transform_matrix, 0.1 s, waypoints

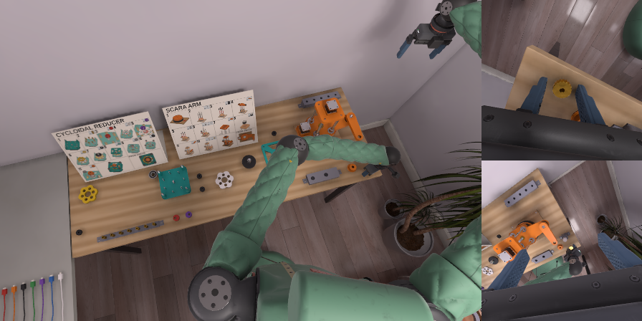R 944 -407 518, 0 0 -100, 5 -100 0, 110. L 655 -426 15, -1 0 -100, -56 83 0, 46. Base. Camera 170 178 1329, 35 3 -94, 8 -100 0
right matrix: 0.999 0.053 0.002 0.944 0.053 -0.999 -0.001 -0.407 0.002 0.001 -1.000 0.518; gripper: 0.110
left matrix: -0.826 -0.564 -0.007 0.655 -0.564 0.826 -0.005 -0.426 0.008 0.000 -1.000 0.015; gripper: 0.046
base: 0.000 0.000 0.000

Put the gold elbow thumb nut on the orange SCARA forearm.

right matrix: 0.998 0.058 -0.001 0.945 0.058 -0.998 -0.004 -0.407 -0.001 0.004 -1.000 0.517
left matrix: -0.829 -0.559 -0.001 0.655 -0.559 0.829 0.000 -0.426 0.001 0.001 -1.000 0.016; gripper: 0.006
